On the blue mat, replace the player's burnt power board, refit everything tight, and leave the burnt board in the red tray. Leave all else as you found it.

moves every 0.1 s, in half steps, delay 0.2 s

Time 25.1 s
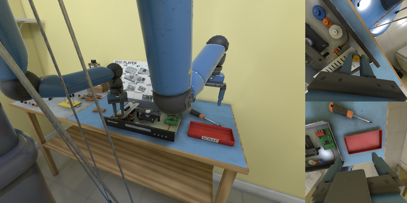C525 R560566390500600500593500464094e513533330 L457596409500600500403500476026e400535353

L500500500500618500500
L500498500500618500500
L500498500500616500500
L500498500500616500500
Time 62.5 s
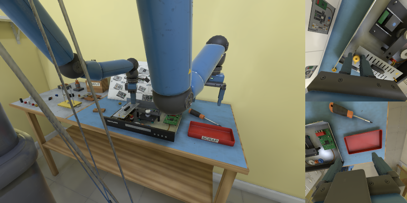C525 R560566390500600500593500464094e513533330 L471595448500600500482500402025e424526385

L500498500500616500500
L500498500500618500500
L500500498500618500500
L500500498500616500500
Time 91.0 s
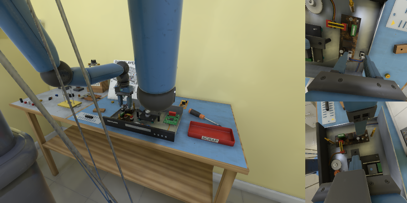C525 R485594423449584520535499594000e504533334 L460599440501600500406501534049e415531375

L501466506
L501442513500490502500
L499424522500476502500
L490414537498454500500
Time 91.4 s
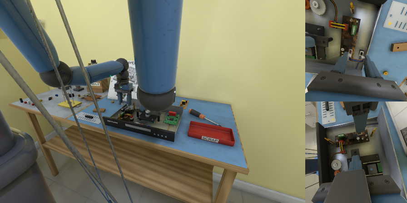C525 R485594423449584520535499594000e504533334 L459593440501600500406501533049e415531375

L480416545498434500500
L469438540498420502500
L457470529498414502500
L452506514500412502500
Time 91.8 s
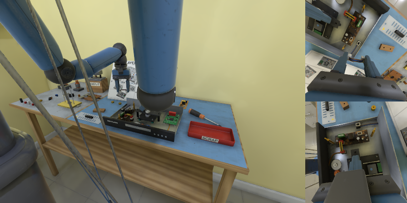C525 R485594423449584520535499594000e504533334 L456574447501600500400501494049e416530379

L453538500500412502500
L458566487500414500500
L465588474500416500500
L478602470500430500500
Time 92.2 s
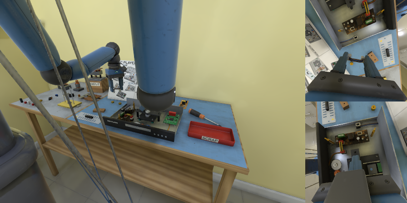C525 R485594423449584520535499594000e504533334 L445577448500600500426500433049e413531379

L487604475500450500500
L495588485500472500500
L501566496500490500500
L502542500
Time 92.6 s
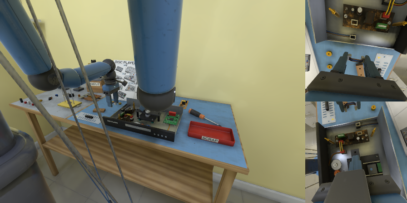C525 R485594423449584520535499594000e504533334 L440599441500600500464500407049e408533370

L502522502
L501510504
hold
hold
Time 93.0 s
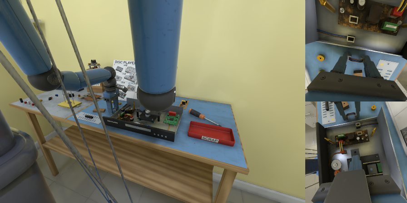C525 R485594423449584520535499594000e504533334 L441606441501600500466500406049e408533370

L501502504
hold
hold
hold
L503502505500500500510
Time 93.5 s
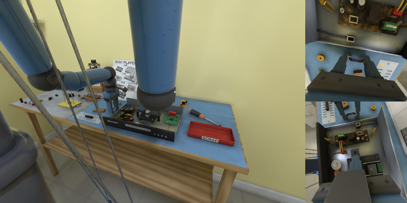C525 R485594423449584520535499594000e504533334 L440606441501600500465500406049e408533370

hold
hold
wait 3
L501500504
L502490502
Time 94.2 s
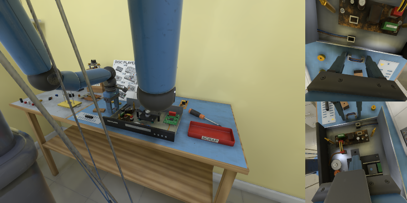C525 R485594423449584520535499594000e504533334 L441606441501600500465501406059e408533370

L501470504498500502500
L502444509
L509422514500508500500
L524412522500526500500
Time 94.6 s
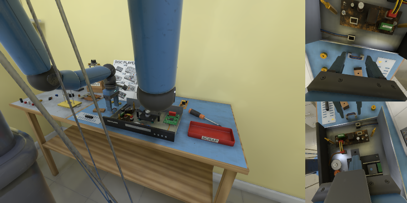C525 R485594423449584520535499594000e504533334 L440601441500600500465500406059e408533370

L538418521498546502500
L551438509498566502500
L559466493498578500500
L561490477500584500500
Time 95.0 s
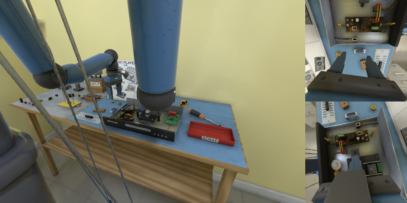C525 R485594423449584520535499594000e504533334 L446582444500600500443500418059e410533373

L557508466500586500500
L553520454498586500500
L551532446498584500500
L546542432500582500500
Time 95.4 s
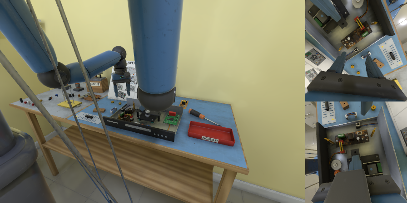C525 R485594423449584520535499594000e504533334 L460581436500600500403500476059e414532372

L536546428500572500500
L525542436498552500500
L514534454498532500500
L507518479500514500500
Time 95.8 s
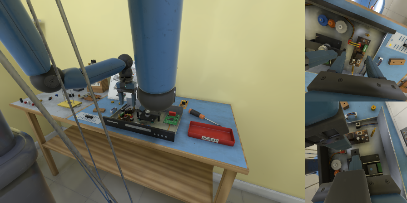C525 R485594423449584520535499594000e504533334 L467589422500600500403500525059e413533366

hold
hold
hold
hold
L503502507
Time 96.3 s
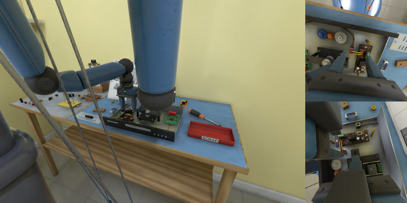C525 R485594423449584520535499594000e504533334 L468592417500600500406500535059e411534363

hold
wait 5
L502506502498500500492
L502512502
L502522502
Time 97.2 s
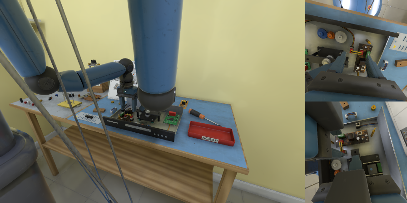C525 R485594423449584520535499594000e504533334 L469592417500600500406500534059e411534363

L500530500
L500536500
L502538502
L503528505
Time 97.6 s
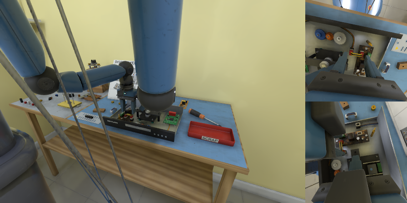C525 R485594423449584520535499594000e504533334 L468595417500600500406500534051e410534363

L503516505
L501508504
L501504504
hold
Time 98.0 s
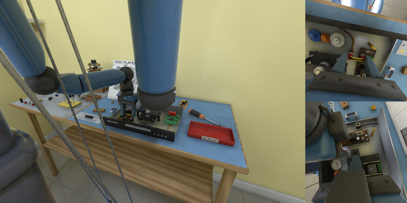C525 R485594423449584520535499594000e504533334 L468601416500600500406500534051e411534363

hold
L501502504498500500460
L501502504498500500460
L503502505500500500460
hold
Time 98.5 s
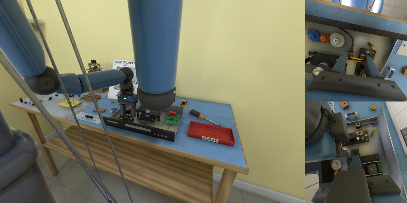C525 R485594423449584520535499594000e504533334 L468601417500600499406501534051e411534363

L501504504500500500460
L503504503500500500490
L503502503500500502490
L503498503498500500490
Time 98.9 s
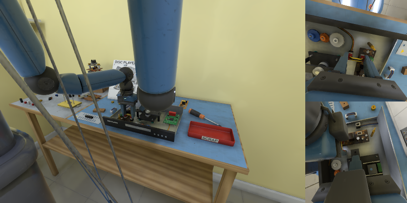C525 R485594423449584520535499594000e504533334 L468601417500600500406500534046e411534363

L503494503
L503488503
L502488502
L501494504
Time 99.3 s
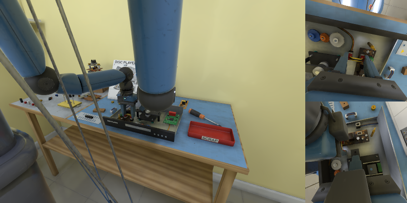C525 R485594423449584519535499594000e504533334 L468601417500600500406501534046e410534363

L501498504500500502500
L503500505
hold
L501502504
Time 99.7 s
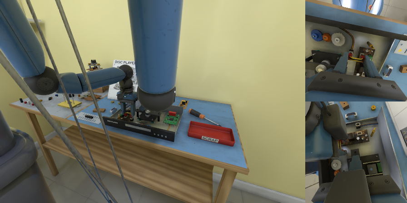C525 R485594423449584520535499594000e504533334 L468599416500600499406500534046e410534363

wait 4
L502504502
hold
hold
hold
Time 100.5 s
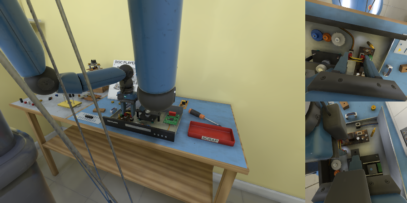C525 R485594423449584520535499594000e504533334 L468599416500600500406500534046e411534363

L501486504
L501470504
L498450510
L494436517
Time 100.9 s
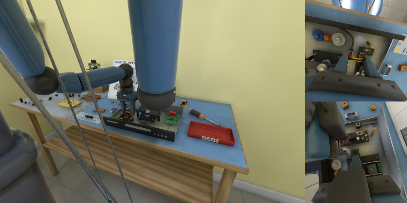C525 R485594423449584520535499594000e504533334 L468596416500600500406500534046e410534363

L479434538
L462442561
L449466581
L440492593
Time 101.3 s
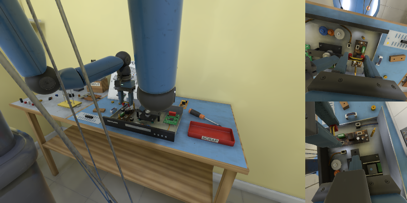C525 R485594423449584520535499594000e504533334 L464582422500600500406500534046e410534364

L437516599
L438532597
L441550591
L446564584
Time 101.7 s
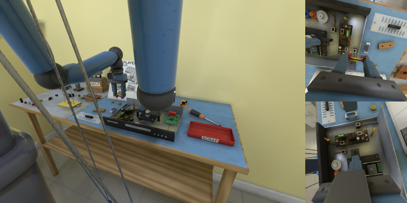C525 R485594423449584520535499594000e504533334 L449582443500600499406501534046e412532375

L458576569
L471582549
L485574530
L495558513
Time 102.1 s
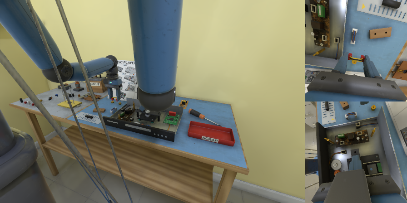C525 R485594423449584520535499594000e504533334 L440595456500600499406500534046e412530382

L501538504
L503522503
hold
L503506505
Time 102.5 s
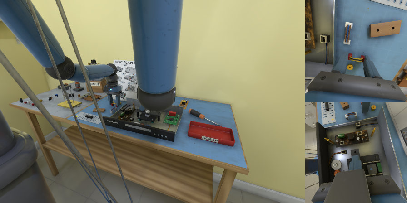C525 R485594423449584520535499594000e504533334 L438606459500600499406500534046e412528386

hold
hold
L501504504500500500510
hold
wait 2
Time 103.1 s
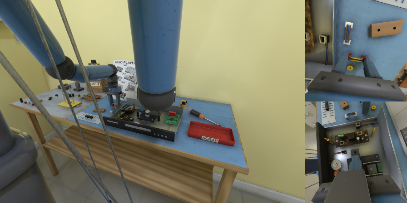C525 R485594423449584520535499594000e504533334 L438606459500600500406500535056e412528387

L503498505
L503486505
L502464500
L502440498
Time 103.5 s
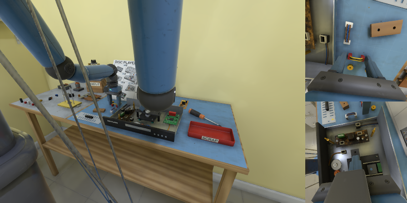C525 R485594423449584520535499594000e504533334 L438604459500600500406500534056e412528386

L512428484
L525428461
L539446435
L550476413
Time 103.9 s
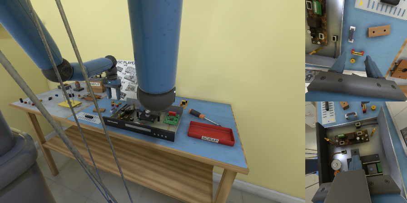C525 R485594423449584520535499594000e504533334 L440591456500600500406500534056e411530383

L557504398
L558522394
L551530407
L543530428
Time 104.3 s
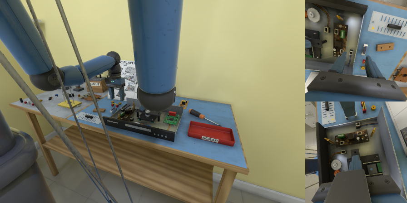C525 R485594423449584520535499594000e504533334 L452587432500600500406500534056e409534366

L529524453
L512512482
hold
hold
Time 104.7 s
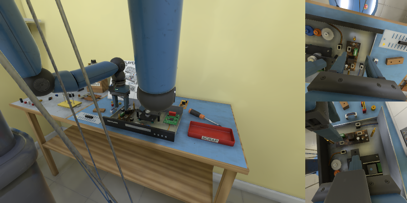C525 R485594423449584520535499594000e504533334 L458591421500600500406500534056e407535361

hold
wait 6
L503504505500500500461
L503508505
L503510503
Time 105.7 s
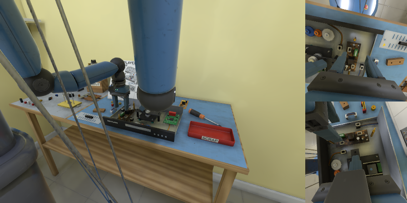C525 R485594423449584520535499594000e504533334 L458591421500600500406500534056e407535361

L503510503
L501514504
L501520504
L501532504
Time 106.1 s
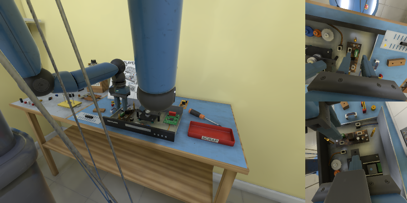C525 R485594423449584520535499594000e504533334 L458593421500600500406500534026e407535361

L503542505
L503536505
L501524504
hold
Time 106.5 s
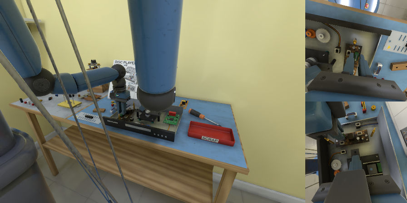C525 R485594423449584520535499594000e504533334 L458600421500600500406500534017e407535361

hold
hold
L503502503498498500482
hold
hold
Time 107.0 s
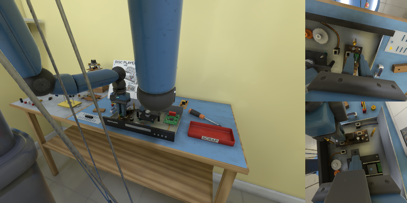C525 R485594424449584520535499594000e504533334 L458602421500600500406500534017e407535361

hold
hold
hold
hold
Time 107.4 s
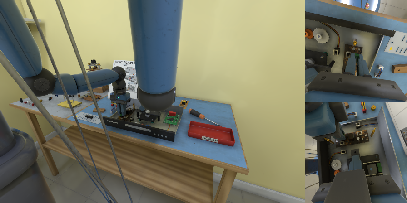C525 R485594424449584520535499594000e504533334 L458602421500600499406501534010e407535361

L501498504
L501494504
L503488505500500502500
L503484505
L503482505
L501482504
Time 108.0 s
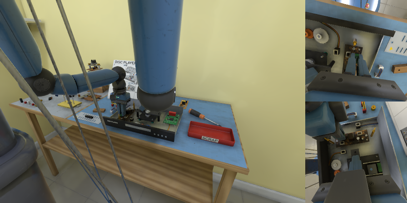C525 R485594424449584519535499594000e504533334 L458602421500600499406500534010e407535361

hold
hold
hold
hold
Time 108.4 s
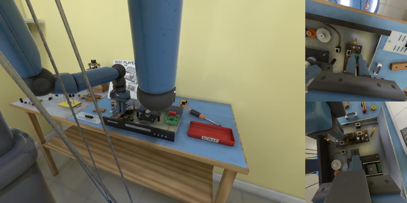C525 R485594424449584520535499594000e504533334 L458599421500600500406500534010e407535361

R498518498 L502488502
R500508500 L501470504
R500486500 L501450506
R500460500 L493438511
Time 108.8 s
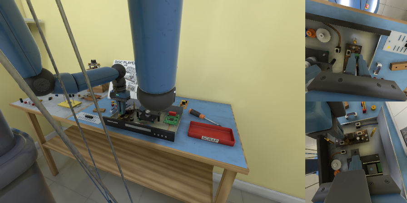C525 R485594424450584520535499594000e504533334 L458598421500600499406500534010e407535361

R500444500 L474440527
R498446498 L451452546
R498468498 L434478565
L425504580
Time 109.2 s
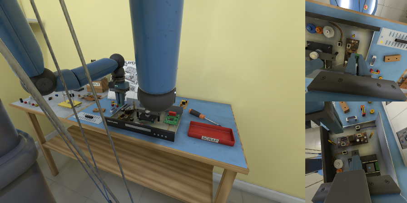C525 R486585424450585519535500594000e504533333 L454584426500600499406500534010e407535363

L422522585
L422532585
L423540581
L426548576502502500500
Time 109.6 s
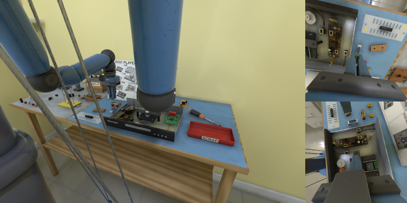C525 R485583423450585519535500594000e503533333 L440585440500600499406501534010e407534369

L437560564
L450568550
L471562530
L489552514
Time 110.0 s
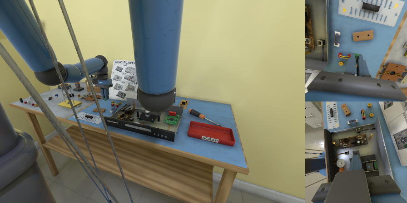C525 R485583423450585519535500594000e503533333 L424595457501600499406501535010e406531380

L497534503
L500518500
hold
L500506498
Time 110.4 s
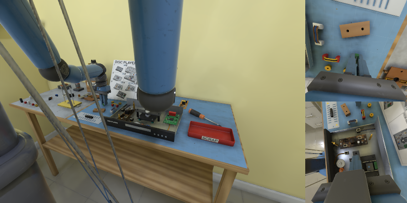C525 R485583424450585519535500594000e503533333 L420606461500600499406500535010e406529385

hold
hold
hold
L500500500
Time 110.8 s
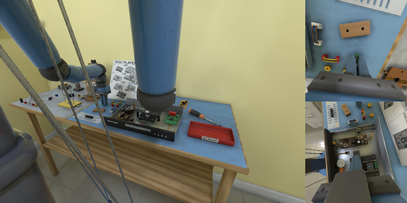C525 R485583423450585519535500594000e503533333 L420606461500600500406500535010e406529385

hold
hold
hold
L500500500500500500511
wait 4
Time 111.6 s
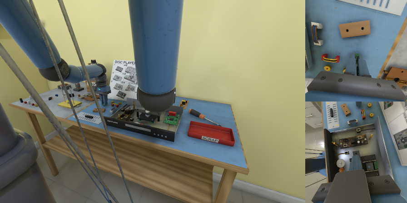C525 R485583423450585519535500594000e503533333 L420606461500600499406500535010e406529385

hold
hold
L502492498
L505480497
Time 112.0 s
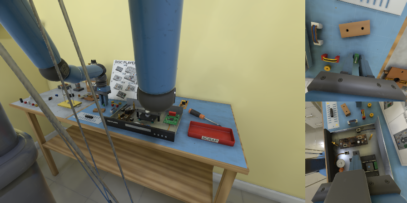C525 R485583423450585519535500594000e503533333 L420606461500600499406500535021e406529385

L525460491506506499500
L551442485511514498500
L578440472517522496500
L597448460522528493500
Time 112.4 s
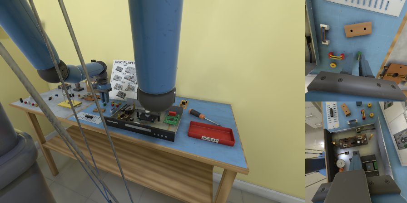C525 R485583424450585519535500594000e503533333 L426598460501600503408499539021e407531380

L592460455520526492500
L574472461514522493500
L542484477507514495500
hold
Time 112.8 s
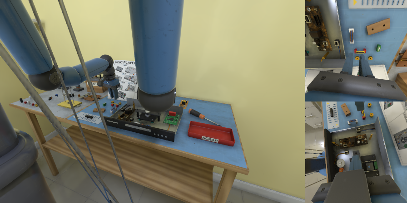C525 R486583423450585519535500594000e503533333 L443589452506598516416497554021e407533371

L502500500
L500502500500500498500
hold
hold
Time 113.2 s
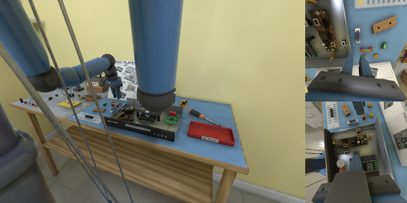C525 R485583424450585519535500594000e503533333 L446588450509598518418497557021e407534368

hold
hold
hold
L498498498
L499498496
